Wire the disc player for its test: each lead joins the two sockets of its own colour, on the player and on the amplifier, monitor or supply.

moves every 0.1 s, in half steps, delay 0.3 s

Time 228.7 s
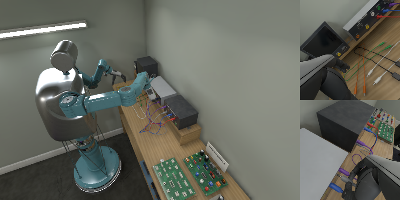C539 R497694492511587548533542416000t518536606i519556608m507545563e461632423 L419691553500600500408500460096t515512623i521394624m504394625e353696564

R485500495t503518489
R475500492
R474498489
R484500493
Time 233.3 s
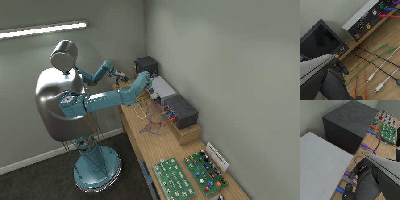C539 R501693493513586549535542416005t516532606i518560609m507545563e460632424 L428695555501600497408500461035t516490617i517423608m506456574e352692568

R457478463492488499500t501501500i500499500m500499505 L538530519496500499500t501489499i500504500
R448474452484478497500m500499504 L537530523495500496500t500496498i501506497m500500499
R441472436478468495500i500499500e499462445 L534532524495500496500t500504500i500502500m500501500
R438476427475462494500 L532534525495500496500t500501500m500500501
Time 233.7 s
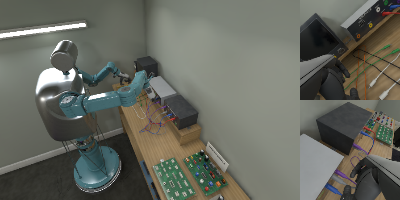C539 R495689489512587548537541417012t517528606i517567608m507544571e461629419 L435700558502600494408499461017t517477607i517433608m506456574e353692567

R439480417471460491500 L532534525497502497500t500498501m500500501
R441484409472458489500 L529534526497502497500
R448488407473458487500 L527532526497500497500t500496499i500504499m500500499
R455494412475460486500 L525532525496500499500t500498500i500499500
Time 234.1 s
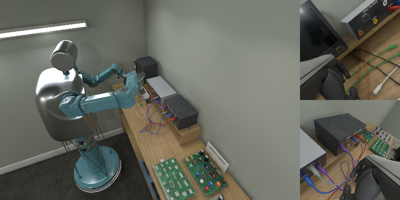C539 R483683475507593537557526423011t517528606i517566608m507543574e461623408 L443707563504599490408500462014t517476606i518436608m506457574e354693566

R465498426482466486500e483486437 L525532525496500499500i500499500
R475500441485474489500 L524532525497500497500
R485500468492484493500 L520530523497500497500m500500501
L517528520
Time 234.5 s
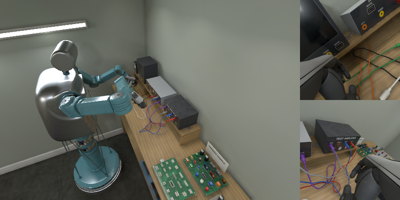C539 R472681456509597522580506440011t517528606i518566608m507543574e459619393 L448714568504599487407499462010t517471606i518436608m506457574e356693566

R500500500 L515526518498500499500
L516524516496500499500
L514518515
L511516512
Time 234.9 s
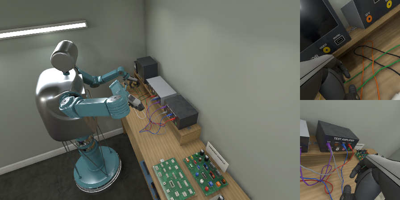C539 R470681450511598518585500448011t517528606i518566608m507543574e456618385 L453720573506599485407500463010t517471607i518435608m506457574e358694565

L508514509
L506512508
hold
hold
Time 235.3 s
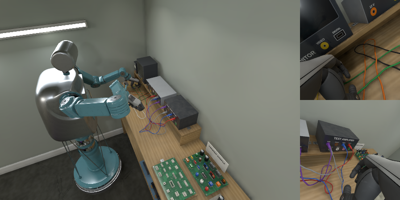C539 R470681450511598518585500448011t517528606i518566608m507543574e456618385 L455724575506598484407500463010t517471607i518435608m506457575e360693565

hold
L507514504496502499500
L516526509493504496500
L520530509
